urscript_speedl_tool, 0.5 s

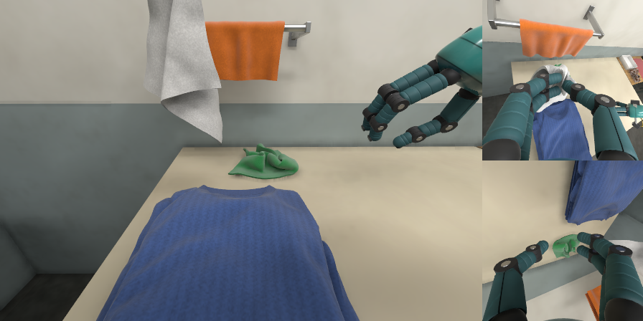R 224 91 282, -39 85 36, -92 -36 -16, 44, tips 0 -31 145, 12 30 146, -12 30 146. L -113 -155 379, 44 61 66, 90 -30 -31, 0, tips 0 8 143, 12 -9 145, -12 -9 145. Base. Head 0 26. Camera 1074, 0 44 90, 100 0 0

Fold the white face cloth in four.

speedl(in_tool([0.000, 0.000, 0.000, 0.00, 0.00, 0.00]), a=5) # right
rq_move(166) # right
set_thumb([0.000, 0.000, 0.000]) # right
set_index([0.000, 0.000, 0.000]) # right
set_middle([0.000, 0.000, 0.000]) # right
speedl(in_tool([0.007, 0.022, -0.032, -0.03, 0.04, 0.02]), a=5) # left
rq_move(255) # left
set_thumb([0.000, 0.000, 0.000]) # left
set_index([0.000, 0.000, 0.000]) # left
set_middle([0.000, 0.000, 0.000]) # left
set_base([0.000, 0.000, 0.000])
set_head([0.00, 0.00])
